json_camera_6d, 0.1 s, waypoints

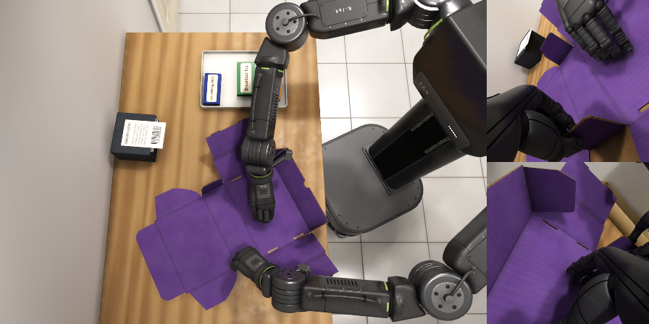R 63 113 1049, 0 29 96, 15 95 -28, 78, tips 13 -6 105, 18 85 105, 3 85 105, -10 85 102, -24 85 88. L 10 261 959, -20 43 88, 59 77 -25, 3, tips 13 -31 105, 17 -47 105, 3 -46 106, -11 -44 102, -24 -47 92. Base. Camera 1056, 0 -26 -96
{"right": {"position": [0.063, 0.113, 1.049], "rotation": [0.989, -0.140, 0.047, 0.147, 0.947, -0.285], "gripper": 0.078, "thumb": [0.013, -0.006, 0.105], "index": [0.018, 0.085, 0.105], "middle": [0.003, 0.085, 0.105], "ring": [-0.010, 0.085, 0.102], "little": [-0.024, 0.085, 0.088]}, "left": {"position": [0.010, 0.261, 0.959], "rotation": [0.781, -0.473, 0.406, 0.593, 0.767, -0.246], "gripper": 0.003, "thumb": [0.013, -0.031, 0.105], "index": [0.017, -0.047, 0.105], "middle": [0.003, -0.046, 0.106], "ring": [-0.011, -0.044, 0.102], "little": [-0.024, -0.047, 0.092]}, "base": [0.000, 0.000, 0.000]}

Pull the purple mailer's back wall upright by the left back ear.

{"right": {"position": [0.064, 0.115, 1.061], "rotation": [0.989, -0.146, 0.039, 0.151, 0.955, -0.257], "gripper": 0.074, "thumb": [0.013, 0.000, 0.106], "index": [0.018, 0.085, 0.106], "middle": [0.003, 0.086, 0.105], "ring": [-0.010, 0.085, 0.102], "little": [-0.024, 0.085, 0.088]}, "left": {"position": [0.008, 0.262, 0.960], "rotation": [0.776, -0.474, 0.416, 0.597, 0.765, -0.242], "gripper": 0.000, "thumb": [0.013, -0.030, 0.105], "index": [0.017, -0.042, 0.105], "middle": [0.003, -0.046, 0.105], "ring": [-0.010, -0.042, 0.103], "little": [-0.023, -0.044, 0.092]}, "base": [0.001, 0.000, 0.001]}
